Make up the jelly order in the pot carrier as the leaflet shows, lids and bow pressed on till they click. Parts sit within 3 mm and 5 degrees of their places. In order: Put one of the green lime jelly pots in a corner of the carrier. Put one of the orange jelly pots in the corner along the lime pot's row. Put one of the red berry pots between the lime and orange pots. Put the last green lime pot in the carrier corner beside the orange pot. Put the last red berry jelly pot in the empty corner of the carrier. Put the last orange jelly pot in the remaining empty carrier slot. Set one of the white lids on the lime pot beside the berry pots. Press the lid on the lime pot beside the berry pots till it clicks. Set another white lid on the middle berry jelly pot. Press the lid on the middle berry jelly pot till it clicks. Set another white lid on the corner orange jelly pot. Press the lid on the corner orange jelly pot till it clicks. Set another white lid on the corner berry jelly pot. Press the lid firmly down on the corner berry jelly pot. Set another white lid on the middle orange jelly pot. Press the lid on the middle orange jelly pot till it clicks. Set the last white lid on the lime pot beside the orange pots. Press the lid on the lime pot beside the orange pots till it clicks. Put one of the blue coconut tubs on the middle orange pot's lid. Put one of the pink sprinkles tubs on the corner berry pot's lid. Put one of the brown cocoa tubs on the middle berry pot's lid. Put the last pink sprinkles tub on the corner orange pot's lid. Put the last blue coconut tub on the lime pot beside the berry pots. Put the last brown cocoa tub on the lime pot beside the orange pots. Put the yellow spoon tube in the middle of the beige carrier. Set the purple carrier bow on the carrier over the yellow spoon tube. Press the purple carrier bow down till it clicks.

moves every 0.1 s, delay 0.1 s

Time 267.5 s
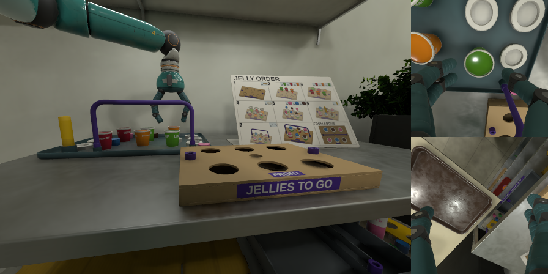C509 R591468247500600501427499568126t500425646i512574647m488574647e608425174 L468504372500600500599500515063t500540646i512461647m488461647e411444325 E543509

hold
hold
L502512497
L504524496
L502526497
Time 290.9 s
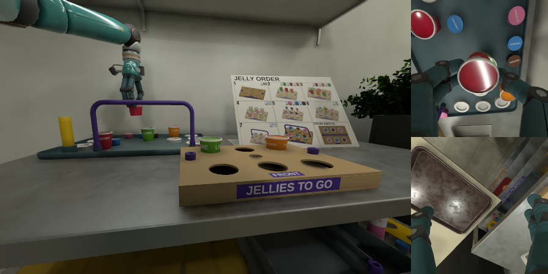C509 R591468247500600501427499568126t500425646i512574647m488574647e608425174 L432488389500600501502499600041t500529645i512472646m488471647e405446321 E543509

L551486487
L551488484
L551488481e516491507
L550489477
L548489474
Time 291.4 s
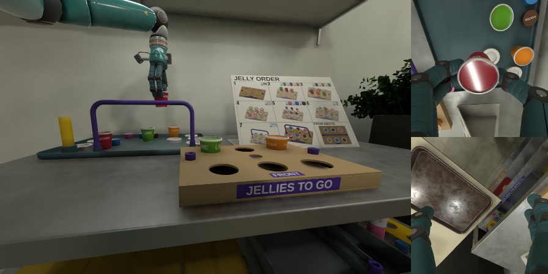C509 R591468247500600501427499568126t500425646i512574647m488574647e608425174 L459481381500600501502499600041t500529645i512472646m488471647e413443325 E543509

L546490472
L545490471
L545490468
L544490466e520489504
L542491465e521487503
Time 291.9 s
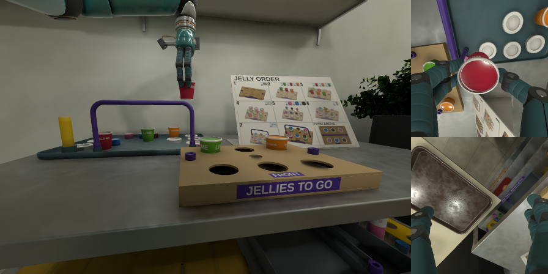C509 R591469247500600501427499568126t500425646i512574647m488574647e608425174 L484475365499600501502499600041t500529645i512472646m488471647e422439328 E543509

L541492465e522488503
L541495465499500499500
L541500464
L540508465
L538518466
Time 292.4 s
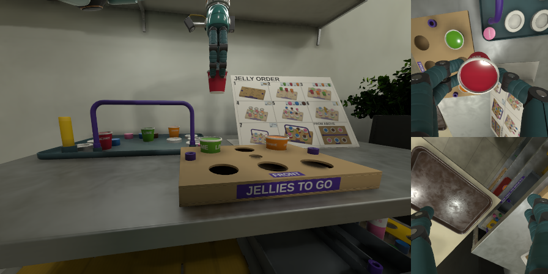C509 R591469247500600501427499568126t500425646i512574647m488574647e608425174 L507473346500600501502499600041t500529645i512472646m488471647e435433330 E543509

L531530472e522500504
L523541479e517504504
L515544487
L507542493
L503529497
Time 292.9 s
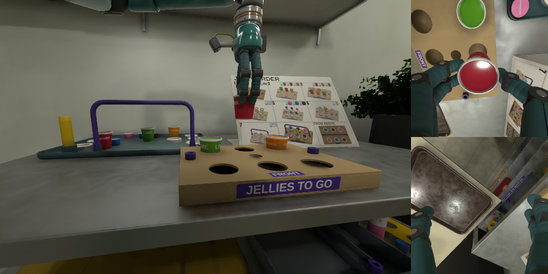C509 R591468247500600501427499568126t500425646i512574647m488574647e608425174 L520492334500600500502500600041t500529645i512472646m488471647e446434333 E543509

L501513500
L500502500
hold
hold
L500509501
L500520501
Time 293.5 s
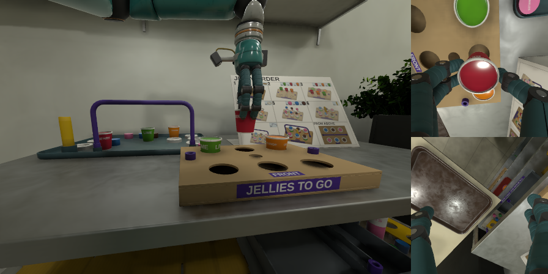C509 R591468247500600501427499568126t500425646i512574647m488574647e608425174 L520497334500600500502500600041t500529645i512472646m488471647e446436334 E543509

L500526500
L500525500
L500523500
L500519500
L500515500e502502501
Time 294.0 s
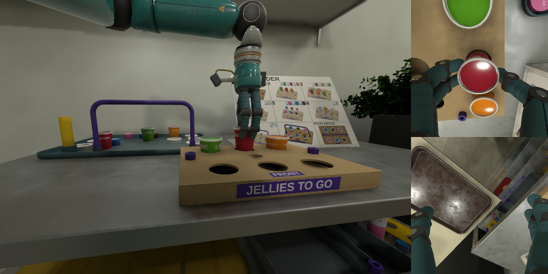C509 R591468247500600501427499568126t500425646i512574647m488574647e608425174 L521510334500600500502500600041t500529645i512472646m488471647e447441336 E543509

L499511500
L500505500
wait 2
Lt500490498i500507499m500508499
Lt500497500i500503500m500503500
Lt500501500i500499500m500499500
Lt500502500i500498500m500498500
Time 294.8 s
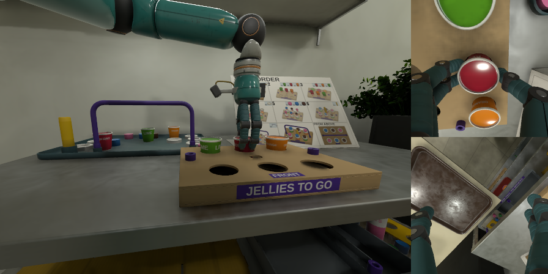C509 R591469247500600501427499568126t500425646i512574647m488574647e608425174 L521515334500600500502500600043t500530646i512471647m488470647e448442336 E543509

Lt500503500i500497500m500497500
Lt500504500i500496500m500496500
Lt500509500i500491500m500492500
Lt500507500
L500500500
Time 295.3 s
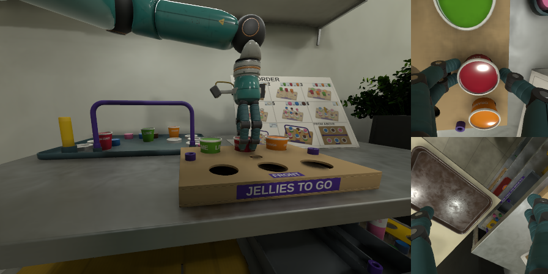C509 R591469247500600501427499568126t500425646i512574647m488574647e608425174 L520515334500600500502500600056t500538646i512464647m488464647e448442336 E543509

hold
L500498500
L500485500
L500469501
L498456502
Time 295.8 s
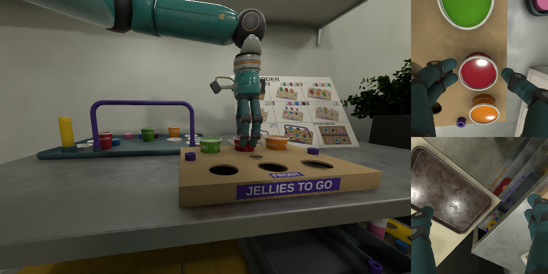C509 R591469247500600501427499568126t500425646i512574647m488574647e608425174 L520511334500600500502500600062t500540646i512461646m488461647e447441336 E543509

L495449505
L491448510e492483492
L486451517
L478459525
L472469532
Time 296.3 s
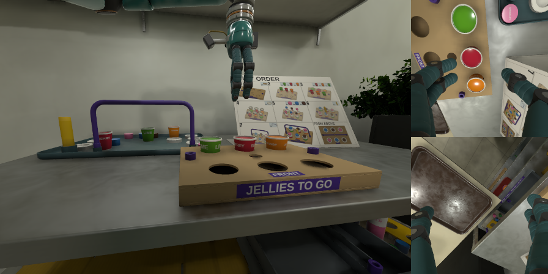C509 R591468247500600501427499568126t500425646i512574647m488574647e608425174 L515484340501600500502500600062t500540646i512461646m488461647e442434332 E543509

L467483538
L465495540
L464506541
L463511540
L462514538
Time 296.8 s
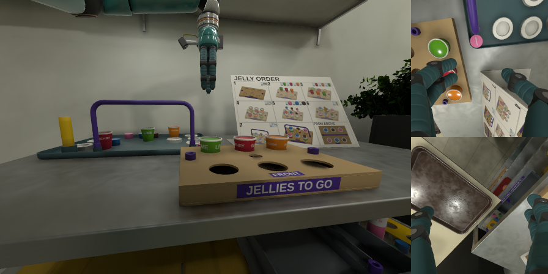C509 R591468247500600501427499568126t500425646i512574647m488574647e608425174 L497479360501600500502500600062t500540646i512461646m488461647e431436331 E543509

L461516536e482506496
L459517534
L458517532
L456519529
L455519527
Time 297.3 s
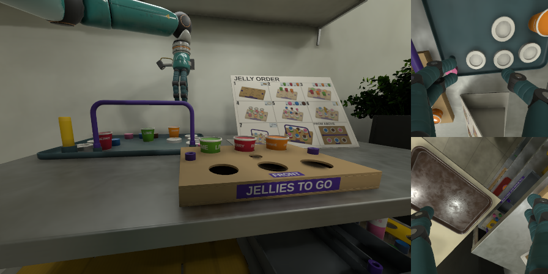C509 R591469247500600501427499568126t500425646i512574647m488574647e608425174 L475488379501600499502501600062t500540646i512461646m488461647e422441329 E543509

L454520524
L454520522
L453520520
L453520519
L458519515501500501500
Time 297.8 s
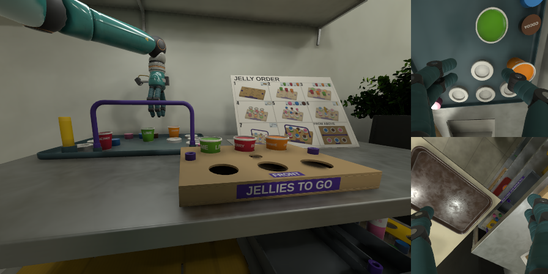C509 R591469247500600501427499568126t500425646i512574647m488574647e608425174 L450499391501600499502501600062t500540646i512461646m488461647e414445327 E543509

L466515511
L481508506
hold
L500500500
hold
L500502500
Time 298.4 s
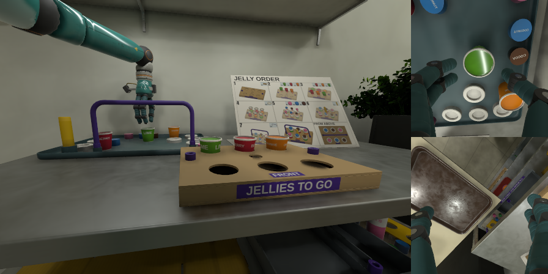C509 R591469247500600501427499568126t500425646i512574647m488574647e608425174 L438504395500600500502500600062t500540646i512461646m488461647e411447325 E543509

L500513500
L500524500
L500525500
L500520500
L500511500
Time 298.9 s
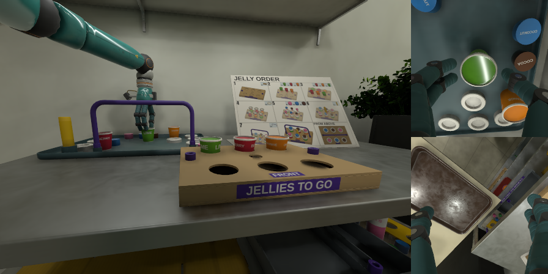C509 R591469247500600501427499568126t500425646i512574647m488574647e608425174 L438512395500600500502500600062t500540646i512461646m488461647e411448326 E543509

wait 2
L500500500
Lt500496500i500504500m500504500
Lt500495500i500505500m500505500
Lt500495500i500505500m500505500
Lt500495500i500505500m500505500
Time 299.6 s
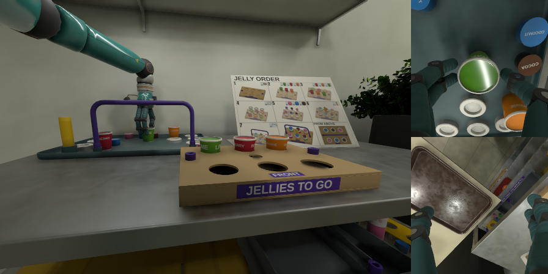C509 R591469247500600501427499568126t500425646i512574647m488574647e608425174 L438515395500600500502500600057t500537646i512463647m488463647e411449326 E543509

Lt500495500i500505500m500505500
Lt500495500i500505500m500505500
Lt500494500i500505500m500505500
Lt500497500i500505500m500505500
Lt500497499i500501499m500502499
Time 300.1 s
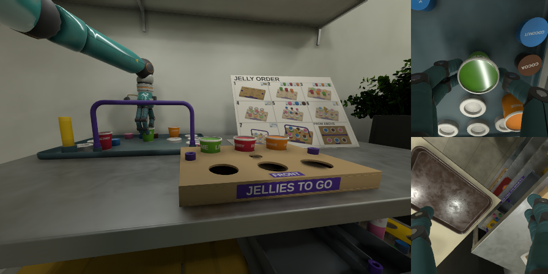C509 R591469247500600501427499568126t500425646i512574647m488574647e608425174 L438515395500600500502500600044t500531646i512470647m488470647e411449326 E543509

Lt500492498i500505499m500505499
Lt500487496i500508498m500509498
Lt500486496i500510498m500511498
L500498500t500486496i500511497m500512497
L501485500t500487497i500511498
L501470499
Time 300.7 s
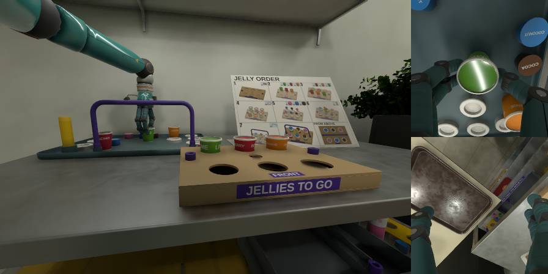C509 R591469247500600501427499568126t500425646i512574647m488574647e608425174 L438515395500600500502500600041t500529645i512471646m488470647e411449326 E543509

L503456498
L507448497
L514447494
L520450491499499500500e512488503
L529457486i500506498m500512497e513487503
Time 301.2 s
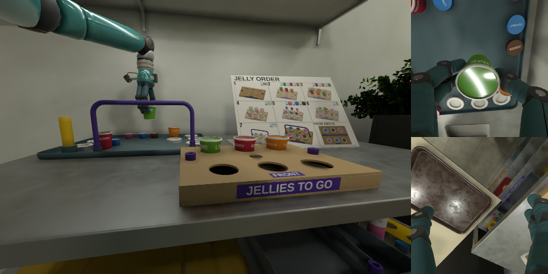C509 R591469247500600501427499568126t500425646i512574647m488574647e608425174 L441492393500600501502499600038t500528645i512474646m488471646e412446325 E543509

L539465482
L545480479
L549491478
L550500475
L549504473
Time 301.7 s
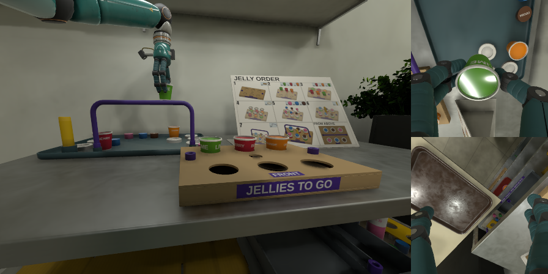C509 R591468247500600501427499568126t500425646i512574647m488574647e608425174 L462477384500600500501500600038t500528645i512474646m488471646e419440327 E543509

L548506471
L547505470e515494504
L546505467e516492503
L544504465
L543504464
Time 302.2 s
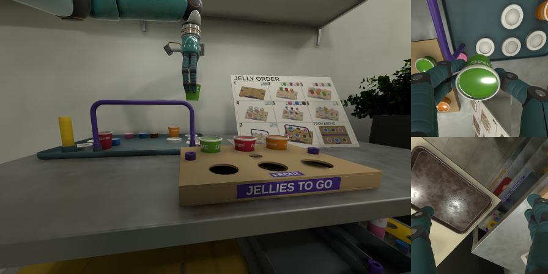C509 R591468247500600501427499568126t500425646i512574647m488574647e608425174 L488479368500600500501500600038t500528645i512474646m488471646e426438330 E543509

L541504463
L541504462
L540504461
L539504459e528490501
L538504459
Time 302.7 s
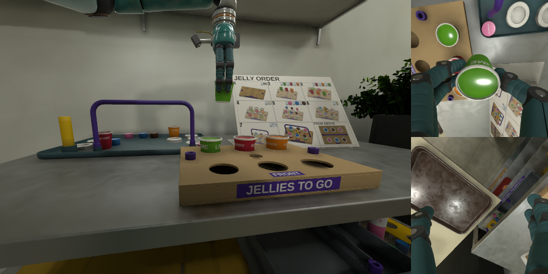C509 R591468247500600501427499568126t500425646i512574647m488574647e608425174 L511481348500600500501500600038t500528645i512474646m488471646e439435332 E543509

L538503459
L537505459
L537507458
L537510459e537493494
L536515460
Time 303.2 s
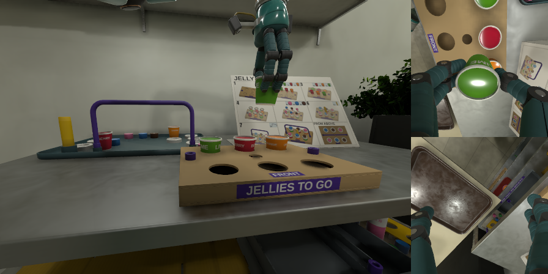C509 R591468247500600501427499568126t500425646i512574647m488574647e608425174 L531484325500600500501500600038t500528645i512474646m488471646e458431332 E543509

L533520464
L524526474
L514528484
L506518493
L502506498
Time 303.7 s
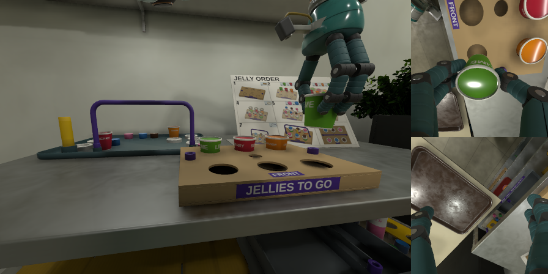C509 R591468247500600501427499568126t500425646i512574647m488574647e608425174 L546496309499600500501500600038t500528645i512474646m488471646e475432329 E543509

hold
hold
L497510500499500498500
L495522501499500497500
L495528502499500497500
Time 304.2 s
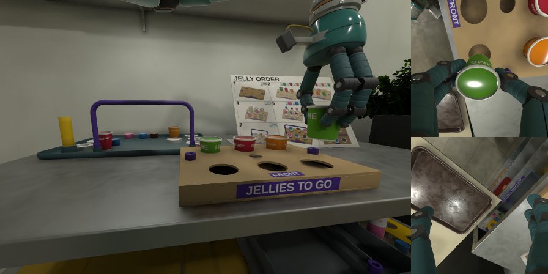C509 R591468247500600501427499568126t500425646i512574647m488574647e608425174 L546501308502600499501500600038t500528645i512474646m488471646e475434330 E543509

L497528501499500497500
L499526500499500497500
L500521499e500508503
L500516500e502504501
L500512500
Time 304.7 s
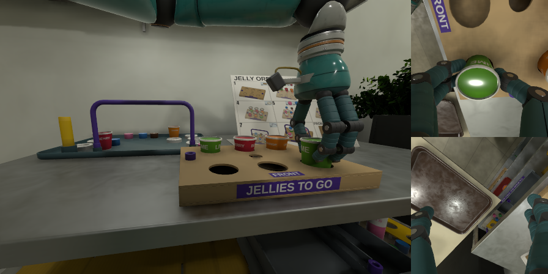C509 R591468247500600501427499568126t500425646i512574647m488574647e608425174 L545514309506600498501502600038t500528645i512474646m488471646e473440333 E543509

L500507500
hold
hold
Lt500491498i500504500m500509498
Lt500497500i500502500m500503500
Lt500501500i500499500m500499500
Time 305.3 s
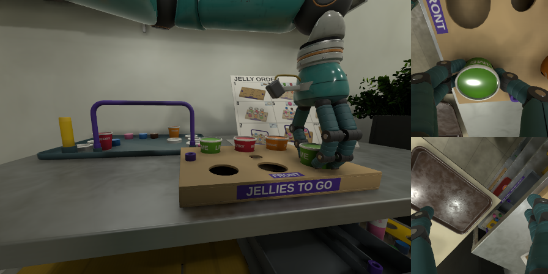C509 R591469247500600501427499568126t500425646i512574647m488574647e608425174 L545516309506600499501501600038t500527645i512474646m488470646e473441333 E543509

Lt500502500i500498500m500498500
Lt500504500i500497500m500497500
Lt500505500i500495500m500497500
Lt500514501i500488501m500490500
Lt500516501i500486501m500492500
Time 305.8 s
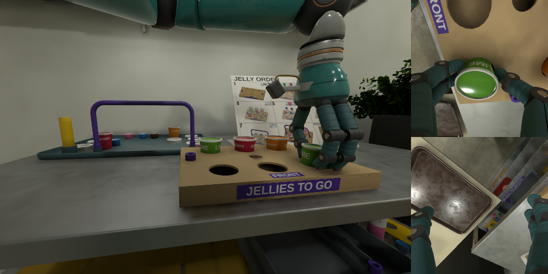C509 R591469247500600501427499568126t500425646i512574647m488574647e608425174 L545516309506600499501501600044t500530644i512471645m488466647e473441333 E543509

Lt500516501i500486501
Lt500512500i500489500m500499499
L499501501t500508500i500491500
L496489501t500503501i500497501m500501500
L491476501500501500500t500491500i500508500m500505500
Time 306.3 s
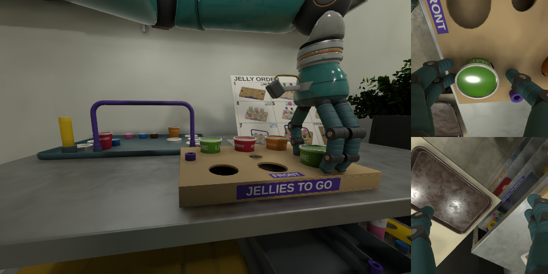C509 R591469247500600501427499568126t500425646i512574647m488574647e608425174 L545516309505600498501502600072t500547645i512455646m488460646e473441333 E543509

L475471503500505500500t500479498i500518499m500512499
L459474504500509500500t500470494i500524496m500520497
L451478505500511500500t500499500i500500501m500499500
L449482506501512501500t500513502i500490501m500490501
L449485507501512501500i500487502
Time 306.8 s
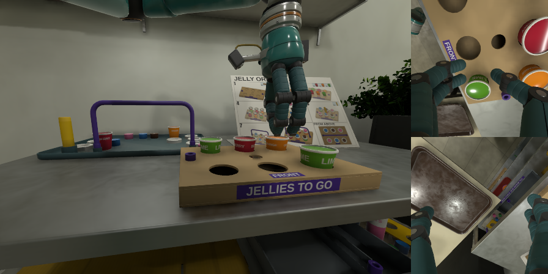C509 R591469247500600501427499568126t500425646i512574647m488574647e608425174 L526503311506600498515501599040t500528644i512470646m488471645e456436334 E543509

L449486507500511501500t500508501
L448486508500511502500
L448486510500512502500
L449487513501512501500
L450487515501512501500
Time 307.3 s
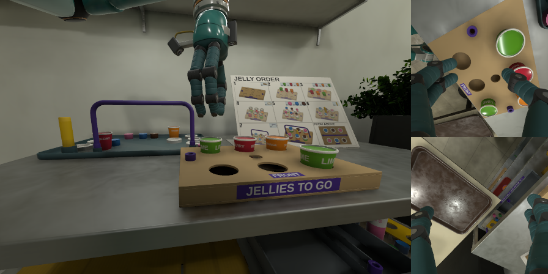C509 R591469247500600501427499568126t500425646i512574647m488574647e608425174 L499495315505600498536500593062t500540646i512461647m488461646e426438330 E543509

L451487517500511501500
L451488519500511501500
L451488522501512501500e462517475
L452488524501512502500
L454489525500512502500
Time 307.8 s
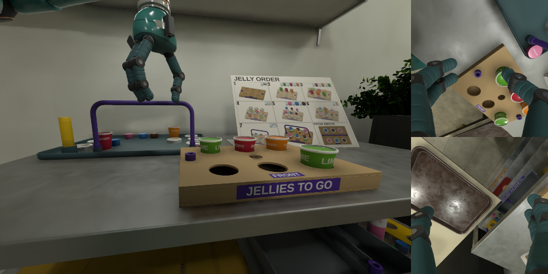C509 R591469247500600501427499568126t500425646i512574647m488574647e608425174 L472488325504600498556499583062t500540646i512461647m488461646e400446316 E543509

L454489527500511501500
L455489528501511501500
L456490529501512501500e485502481
L457491530501512501500e488492480
L457491531501512501500e491489482
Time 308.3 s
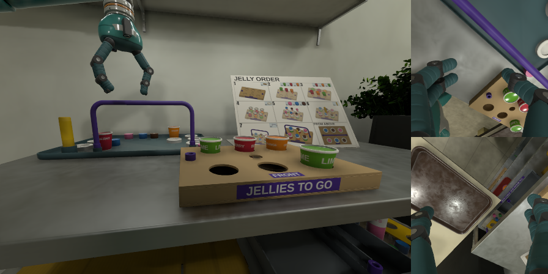C509 R591469247500600501427499568126t500425646i512574647m488574647e608425174 L447482339503600498572500569062t500540646i512461647m488461646e388452305 E543509

L456495531502512501500e494487484
L456502531502512501500e495485484
L458512529501512501500e497488488
L462523527501511501500
L470536521502511501500
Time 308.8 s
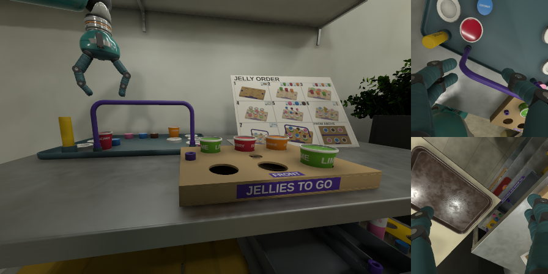C509 R591468247500600501427499568126t500425646i512574647m488574647e608425174 L424484355501600498585500552062t500540646i512461647m488461646e385445296 E543509

L478544515502512501500
L488543508501510501500
L495536504501508501500e498505499
L499520501
L501506500
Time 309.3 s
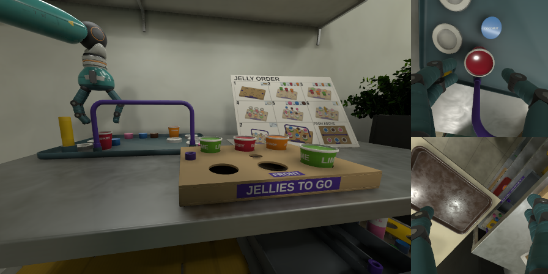C509 R591468247500600501427499568126t500425646i512574647m488574647e608425174 L415504361500600499593500536062t500540646i512461647m488461646e383446294 E543509

L500501500
L500500500500500500500
hold
L500502500
L501513499
L501523498
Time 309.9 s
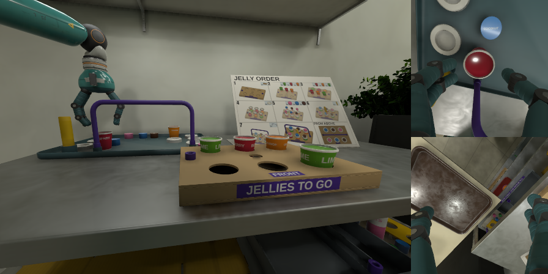C509 R591468247500600501427499568126t500425646i512574647m488574647e608425174 L415505361500600500593500536062t500540646i512461647m488461646e383446294 E543509

L500525499
L500521500
L500512500
hold
hold
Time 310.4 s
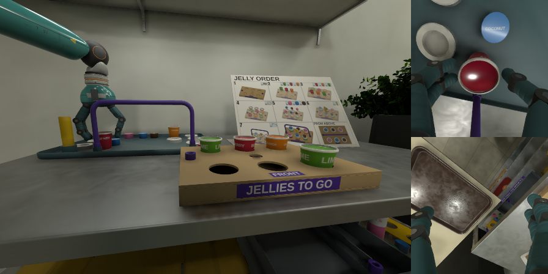C509 R591468247500600501427499568126t500425646i512574647m488574647e608425174 L416515360500600500593500536062t500540646i512461647m488461646e383446294 E543509

hold
Lt500495500i500505500m500505500
hold
Lt500495500i500505500m500505500
Lt500495500i500505500m500505500
Lt500495500i500505500m500505500
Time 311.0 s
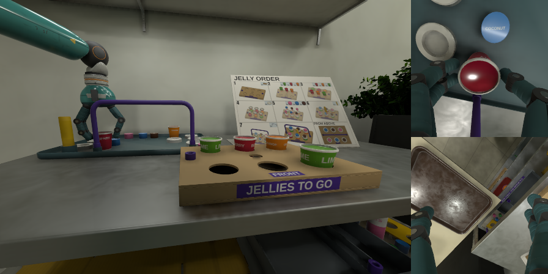C509 R591468247500600501427499568126t500425646i512574647m488574647e608425174 L416515360500600500593500536054t500536646i512465647m488465646e383446294 E543509

Lt500495500i500505500m500505500
Lt500495500i500505500m500505500
Lt500499500i500505500m500505500
Lt500499500i500501500m500501500
Lt500493498i500504499m500503499
Lt500487497i500507498m500507498
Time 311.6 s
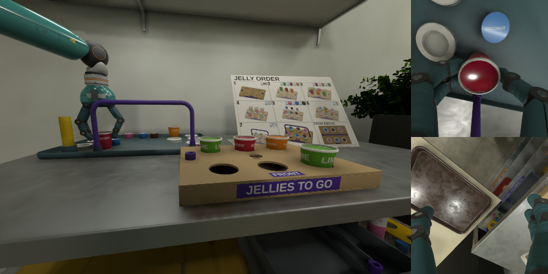C509 R591468247500600501427499568126t500425646i512574647m488574647e608425174 L416515360500600500593500536044t500532646i512471647m488471647e383446294 E543509

Lt500485496i500510497m500510498
L501492500
L501478500i500511497m500511497e498502498
L502464499m500511498e498501497
L504453499e501498500
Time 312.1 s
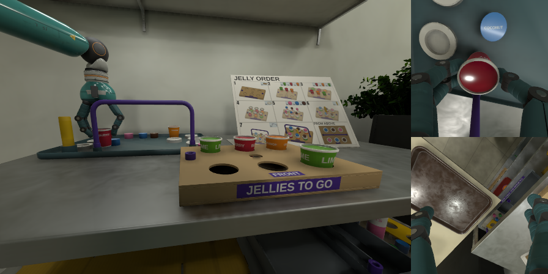C509 R591468247500600501427499568126t500425646i512574647m488574647e608425174 L416511360500600500593500536041t500529645i512472647m488471646e383447294 E543509

L507448498e503497504
L512446498e505497509
L519449496e508495513
L526455494e512488513
L535464492e514487515
